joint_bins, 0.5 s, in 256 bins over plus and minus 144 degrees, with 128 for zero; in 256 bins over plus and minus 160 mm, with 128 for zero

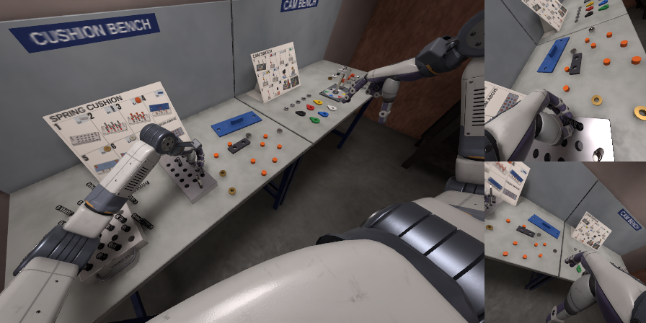R joints -13 69 64 116 83 -106 7, 352 -516 337, 0 0 -100, 100 0 0, 96, tips 15 -12 123, 23 106 124, 6 106 125, -10 41 66, -21 39 60. L joints 55 13 -56 87 49 -78 21, 569 -42 81, -17 -3 -98, -78 61 12, 8, tips 14 -35 124, 24 -58 125, 7 -56 126, -10 -43 56, -22 -42 51. Torso joints 719. Base. Camera 120 -32 587, 59 -27 -76, -41 -91 0

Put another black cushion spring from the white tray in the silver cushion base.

128 128 128 128 128 128 128 255 128 128 128 128 128 128 128 128 128 128 128 128 128 128 128 126 130 126 134 121 130 130 0 129 128 127 128 128 128 127 128 127 128 128 128 128 128 128 128 128 128 128
